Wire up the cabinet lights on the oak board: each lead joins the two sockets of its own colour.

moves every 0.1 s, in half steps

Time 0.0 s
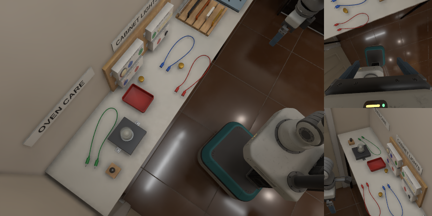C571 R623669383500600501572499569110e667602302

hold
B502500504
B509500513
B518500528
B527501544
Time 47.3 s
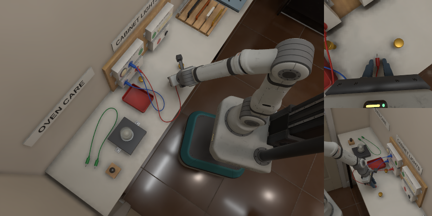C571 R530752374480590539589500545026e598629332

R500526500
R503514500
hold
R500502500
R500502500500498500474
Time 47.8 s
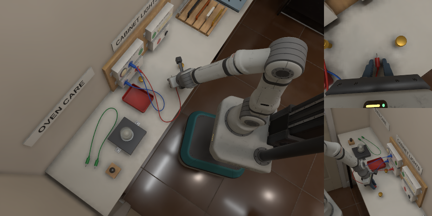C571 R530756374480590539589500545026e595630333

hold
hold
hold
hold
hold
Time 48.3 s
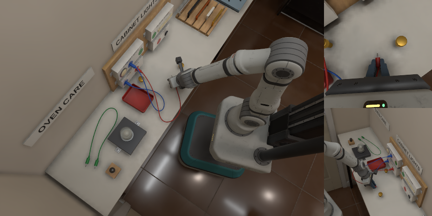C571 R530756374479590539589501546013e595630333

R500486503
R499466504
R499438512500496500500
R501422523500490500500
R501424544500480500500
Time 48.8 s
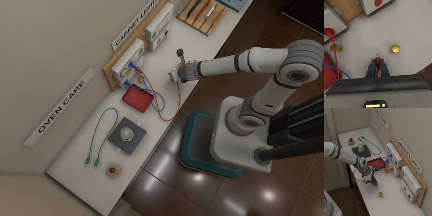C571 R530742378478590538587500550013e605628331

R498438565500470500500
R496458583500464500500
R496476593500462500500
R495498597502462501500
R492516595502462501500
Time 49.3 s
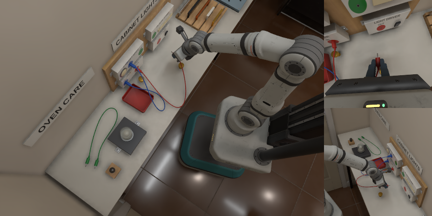C571 R529736400467590528566501575013e606628335

R487532584503468500500
R479544571503474500500
R475542549500484500500
R475532532
R480516518
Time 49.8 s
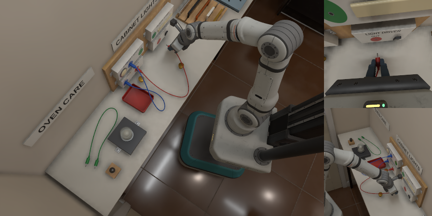C571 R523745415463590523554501584013e595633350

R484508508
R492502504
R496500502
hold
hold
hold
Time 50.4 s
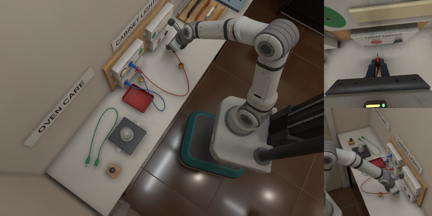C571 R522745416463590523554501584013e593634352

R491500506
R481500513
R475500514
R478500514
R482498512
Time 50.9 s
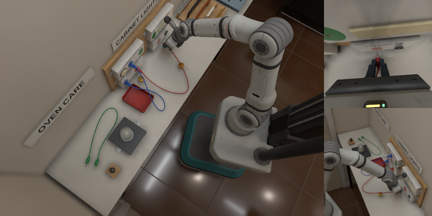C571 R517745419463590523554501584013e590635354

R483498510
R487500508
R491502506
R491500506
R491498506
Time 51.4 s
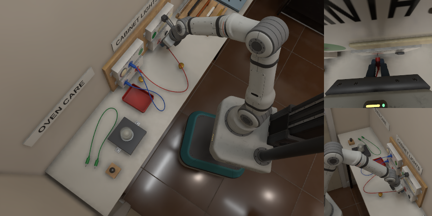C571 R514745421463590523554501584013e588636356

R494498505502500501500
hold
hold
R490498508
R483498510
R481500513
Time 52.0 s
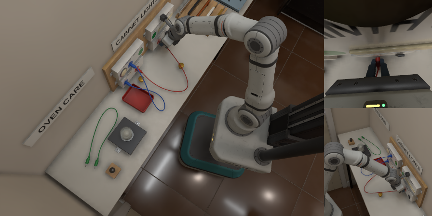C571 R513745422463590523554501584013e586637357

R481500513
R481500513
hold
hold
R491500506
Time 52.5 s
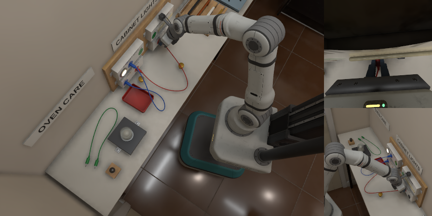C571 R512745422464590522553501584013e585638358

R495500504
R499500502
R501498498
hold
hold
R501498498500500500513
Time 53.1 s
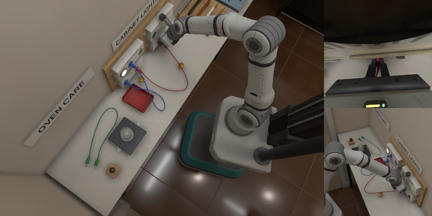C571 R512745422463590523554500584013e586637357

hold
hold
hold
hold
hold
R504492498
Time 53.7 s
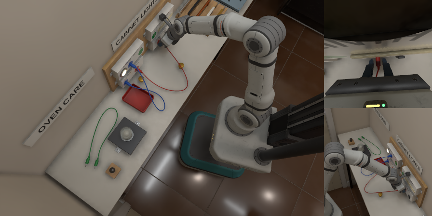C571 R512745422463590523554500584026e586637357

R510478490
R514458476
R514440456
R509432435500496500500
R502430418500490500500
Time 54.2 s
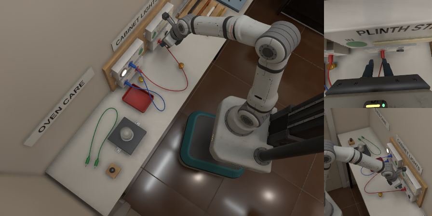C571 R515734413462590523553500585026e594632347

R492436407500482500500
R486444402500476500500
R479452402500468500500
R475460404498462499500
R472468407498460499500
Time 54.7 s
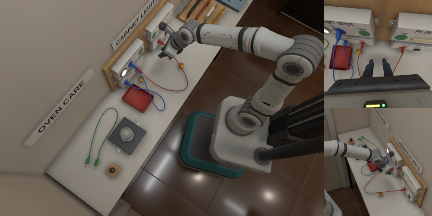C571 R511720388458590514531500595026e605628334

R469472409499460502500
R467476408499460502500
R464478409500460500500
R462482407498460499500
R460486408497460500500
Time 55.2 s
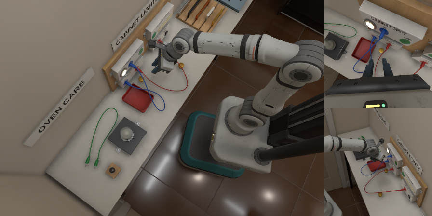C571 R502713364456590499496499600026e607628330

R459490410499460502500
R459492410499460502500
R459494410500460500500
R456496410498460499500
R455500412497460500500
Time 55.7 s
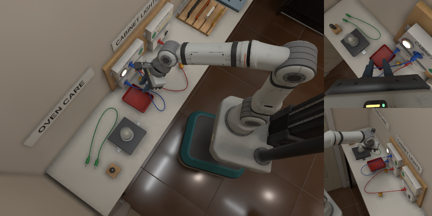C571 R491711340460590483460500592026e599629330

R453504411499460502500
R452506412499460502500
R452508412500460500500
R452512415500462500500
R451514417499462502500
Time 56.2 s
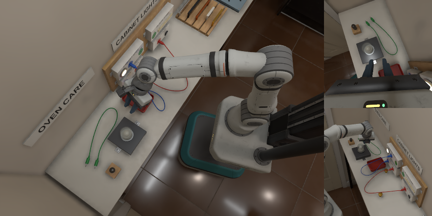C571 R479713316469590470430500572026e585632328

R448516417497460500500
R448520417497460500500
R447524419499460502500
R447526419499462502500
R443532418500464500500
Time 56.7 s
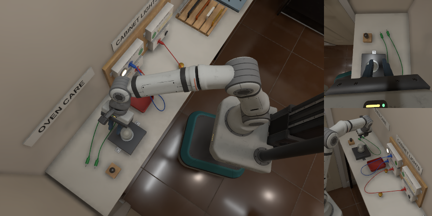C571 R465718295481590460409500542026e564642323

R441540417500468500500
R440548419499476502500
R439556423499484502500
R442562432499490502500
R450566445
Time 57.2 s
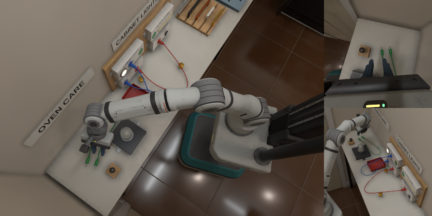C571 R449732274490590458403500522026e544660314

R463560462
R478550479
R490538490
R497522498
R498512499
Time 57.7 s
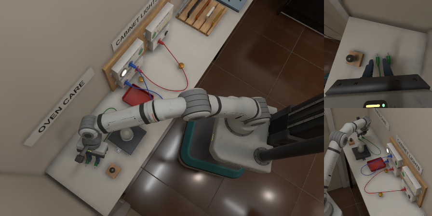C571 R443744268490590457403499522026e537669311

R500506500
R500504500
hold
hold
hold
R502514497
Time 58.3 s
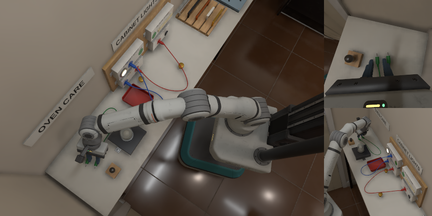C571 R443745268489590457403499522026e537670311

R502530494500498500500
R500540493
R501538496
R501532498
R500522500
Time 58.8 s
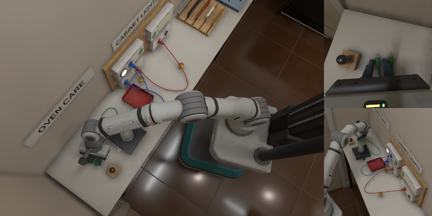C571 R443754267490590457402499521026e535673310

R500510500
hold
hold
R500502500501500498475
hold
hold
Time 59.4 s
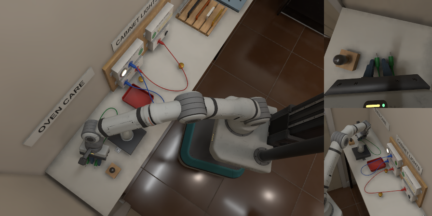C571 R442755267490590457402499522017e534674310

hold
hold
hold
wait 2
R502484501
R499464504
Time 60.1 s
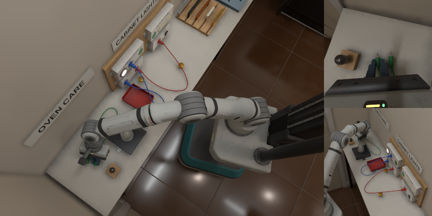C571 R443753267490590457402500522013e535673310

R495436518
R493418531500502500500
R490404549498510499500
R489400564498520499500
R494406574500532500500
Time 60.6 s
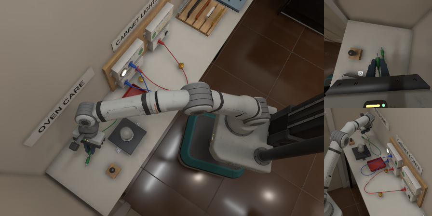C571 R440730279486590458405500532013e538667315

R499416578502542501500
R505424579500546500500
R508432582500548500500
R513440585501548498500
R518442586501548498500
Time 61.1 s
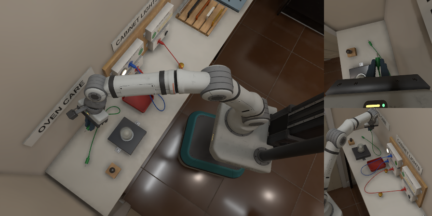C571 R443712301470590468427500568013e551652323

R523448589501548498500
R529454591501548498500
R533460592503548500500
R539466591503550500500
R544472590500550500500
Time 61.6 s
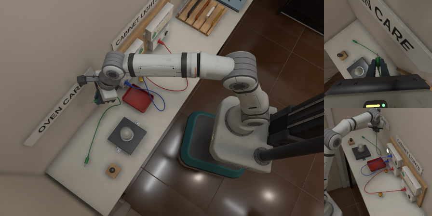C571 R451701325459590484464500593013e565642329

R550476592500548500500
R554484590501548498500
R558490588501548498500
R563498584501548498500
R567502582501548498500
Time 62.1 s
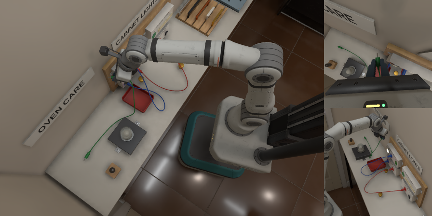C571 R467698348456590503508500600013e581634332

R570510578501548498500
R572516575501548498500
R577524574500546500500
R584532572500544500500
R586542568501534498500
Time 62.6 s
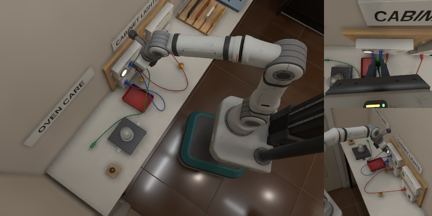C571 R487705368461590520547501588013e595630332

R584548564501522498500
R572552553
R558550543
R531542532
R510532527
